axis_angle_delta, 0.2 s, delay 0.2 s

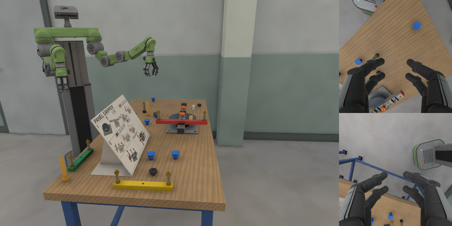R 567 -141 252, 0 -1 -100, -98 21 0, 33, tips 19 -25 146, 18 25 146, -18 25 146, -18 -25 146. L 558 526 292, 0 0 -100, -23 97 0, 48, tips 18 32 147, 18 -32 147, -18 -32 147, -18 32 147. Base. Camera 2183 -228 572, -82 47 -33, 50 87 -2

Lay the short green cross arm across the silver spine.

right position: 0.0 -0.1 0.0; rotation: 0.89 0.43 -0.13 0.1; gripper: 3.3; index: 0.0 0.0 0.0; middle: 0.0 0.0 0.0; ring: 0.0 0.0 0.0
left position: 0.1 -0.2 0.0; rotation: 0.81 0.54 -0.21 0.1; gripper: 4.8; thumb: 0.0 0.0 0.0; index: 0.0 0.0 0.0; middle: 0.0 0.0 0.0; ring: 0.0 0.1 0.0
base: 9.5 -9.2 4.7
